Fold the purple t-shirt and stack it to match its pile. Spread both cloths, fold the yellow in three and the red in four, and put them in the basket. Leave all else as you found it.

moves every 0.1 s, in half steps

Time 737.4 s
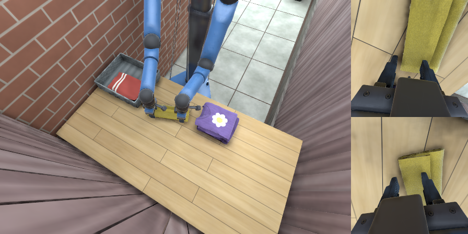C566 R453734364501600507519493598050e458663439 L499735356501600507519493598050e535690421

R493512504 L492510507
R495514503 L496514505
R498516501 L499518503
R500518500 L500518500
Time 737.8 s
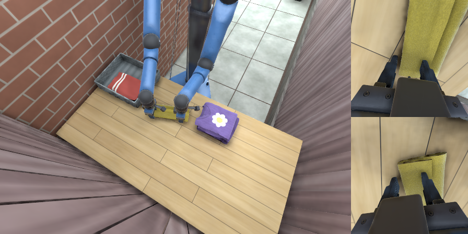C566 R452738365501600507519493598050e457663439 L498738357501600507519493598050e535691422

R501518502 L502516499
R501510502 L500510500
hold
L500500500
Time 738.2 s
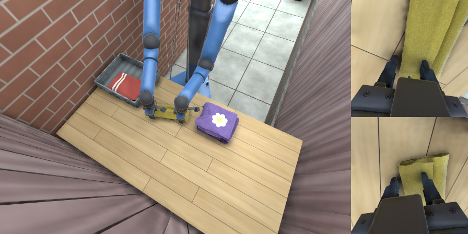C566 R452740365501600507519493598050e457662438 L498740357501600507519493598050e536691422

R500502500
hold
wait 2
R501502502 L500502500
R501504502 L500506500
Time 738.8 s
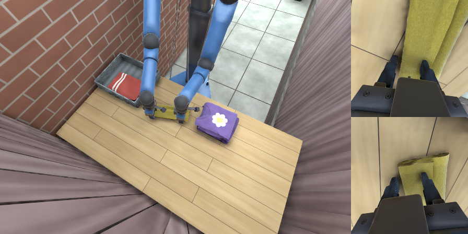C566 R452740365501600507519493598050e457662438 L498740357501600507519493598050e536691422

R500504500 L500508500
R500504500 L500508500
hold
R500504500
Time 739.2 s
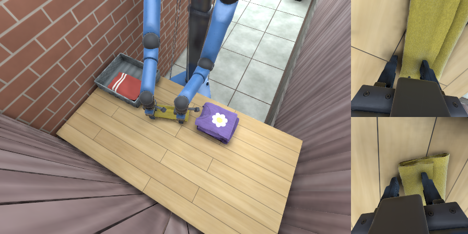C566 R452740365501600507519493598049e457661438 L498741357501600507519493598050e535691422

L500506500500500500500
R500504500
hold
R500506500500500500492 L500504500500500500492
hold
R500504500
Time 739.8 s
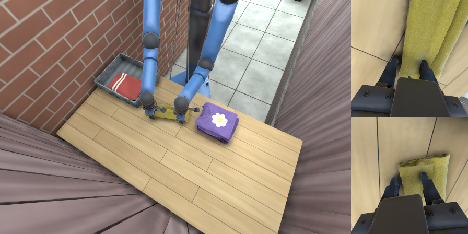C566 R452741365501600507519493598043e457660438 L498741357502600508519492598042e535691422

hold
R501504497500500500492 L499506498498500501490
L499508498498500501490
hold
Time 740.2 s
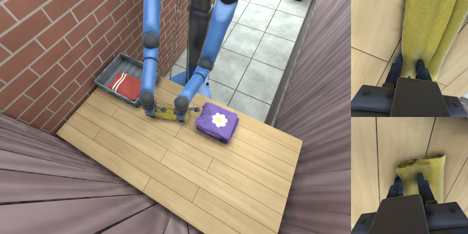C566 R453740365501600508519492598034e457660437 L498741357501600507519493598033e535691422

R498506496 L501508497500500500500
R498506496498500501490 L501508497500500500490
R499506498498500501490 L501506497500500500490
L499508498498500501503
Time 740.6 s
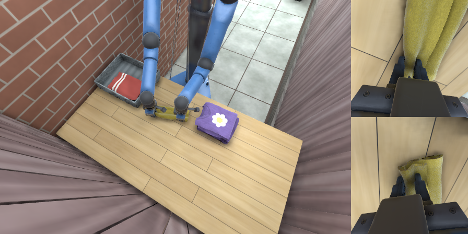C566 R452740365501600507519493598024e457660437 L498741357501600508519492598023e535690422

hold
R501508497500500500490 L501508497500500500490
R501506497500500500490 L502508499500500500490
R499506498499502498490 L500508500500500500490
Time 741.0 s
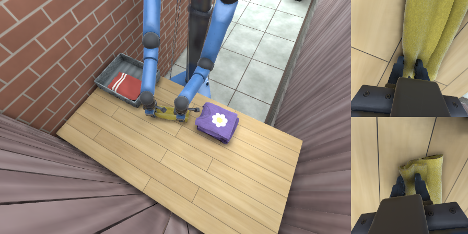C566 R453740365501600507518493598024e457660437 L498741357501600507519492598027e535691422

L500508500500500500490
R499506498498500501492 L500508500500500500490
R498506496498500501492 L502510499500500500491
R499508498500500500492 L502508499499500498491
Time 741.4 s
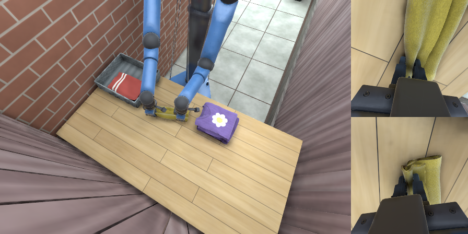C566 R453740365501600507519493598017e457661438 L498741357501600508519492598016e535691422

R499506498 L502508499499500498492
L501510497500500500493
R498506496498500501493 L501508497500500500493
R498506496498500501493 L501508497498500501493
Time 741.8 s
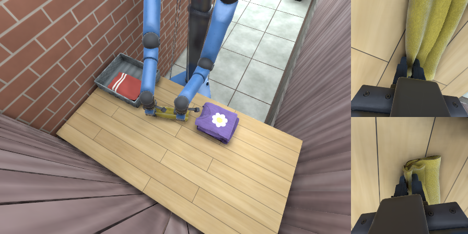C566 R453740365501600507519493598013e457660438 L498741357501600508519492598014e535690422

R498506496500500500493 L501510497498498501493
L501508497500498500493
R498506496498500501494 L501508497499500498493
R498506496498500501494
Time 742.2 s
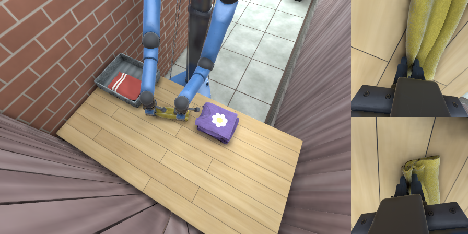C566 R453740365501600507519493598011e457660437 L498741357501600508519492598013e535691422

R499506498500500500494
hold
hold
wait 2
R498504496 L502506499
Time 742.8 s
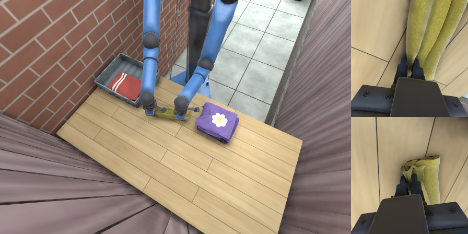C566 R453740365501600508519492598011e457660437 L498741357501600507519493598013e535691422

R498494496e500492504 L502496499e502488504
R499478498e500478504 L501480497e501472502
R499462498e501470506 L499464498e500460500
R500448500e499472507 L501450502e500460500
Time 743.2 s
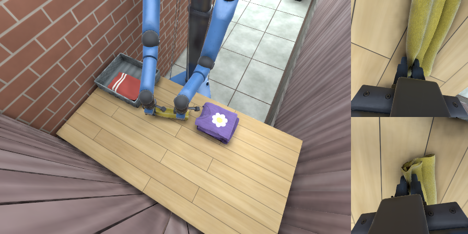C566 R452736365501600508519492598010e457656438 L498736356502600507519493598013e535686422

R501450502e500468504 L501450502e500460500
R500458500e499464503 L501458502e500460500
R500466500e500462500 L500466500e500462500
R499466498e499464503 L500466500e500462500
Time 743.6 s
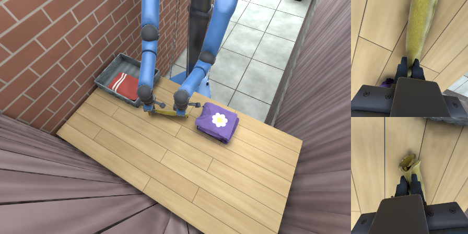C566 R453726365501600507519493598010e457648438 L498726357502600507519493598013e535677422

R499462498e499466503 L500462500e500462500
R500464500e499464503 L501464502e500462500
R499464503e499464503 L501464502e500462500
R501462502e499464503 L501462502e500460500
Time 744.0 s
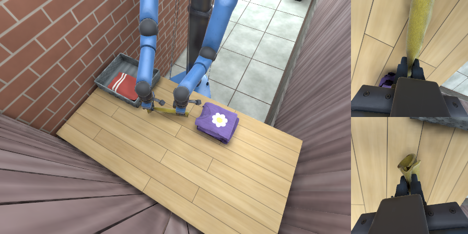C566 R452718365501600507519492598010e457640438 L498718357502600507519493598013e535669422

R500462500e501462502 L500462500e500460500
R500466500e500460500 L500466500e500460500
R500476500e500454496 L500474500e501462502
R500488500e500472496 Le501478502
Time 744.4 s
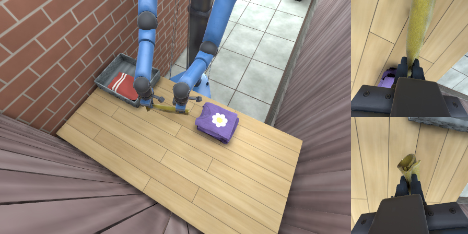C566 R453711365501600508519492598010e457630438 L498711357502600507519493598013e535661422

Re500494500
hold
R499498498
hold
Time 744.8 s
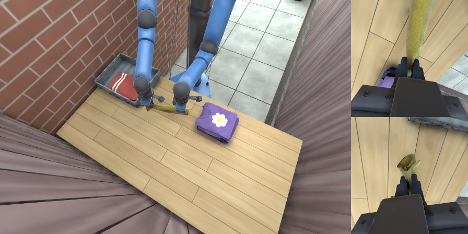C566 R453710365501600508519492598010e457629437 L498711357502600507519493598013e536660422

hold
hold
hold
R498490508494502501500 L498488508496502502500
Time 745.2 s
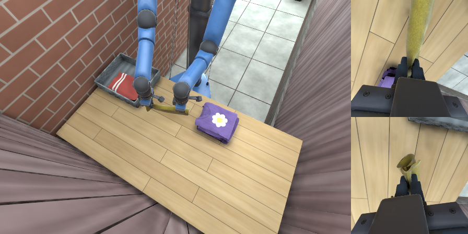C566 R452710365501600508519492598010e457629437 L498711357502600507519493598013e536660422

R494478519491504500500 L494476514494504501500
R493472529489504501500 L493470520492504502500
R491466534490504503500 L491468525490504503500
R491466539488506504500 L491464525488506502500
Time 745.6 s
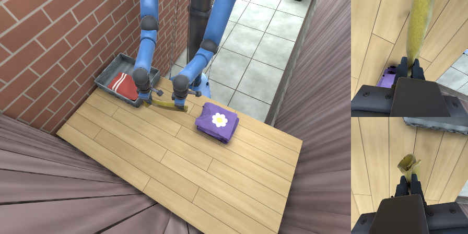C566 R451705370500600500522500598010e458645450 L496705360500600501522499598012e537663427

R492464536488506502500 L491462525489506501500
R489468538489506501500 L487466527490506503500
R477480546492506502500 L476480536492506502500
R466492555495506503500 L466494546496506500494
